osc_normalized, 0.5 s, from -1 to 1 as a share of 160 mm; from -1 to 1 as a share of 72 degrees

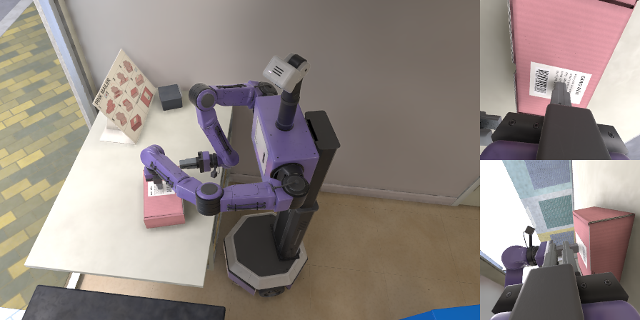R 446 -97 139, 100 0 -3, -3 0 -100, 13. L 553 -26 98, 0 0 -100, 100 2 0, 0. Base. Camera 409 857 1394, -14 -60 -79, -98 17 5

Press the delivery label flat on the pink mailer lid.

[-0.007, -0.021, 0.005, -0.002, -0.001, 0.008, 0.72, -0.062, -0.004, 0.026, 0.000, 0.000, 0.000, 0.98, 0.000, 0.000, 0.000]
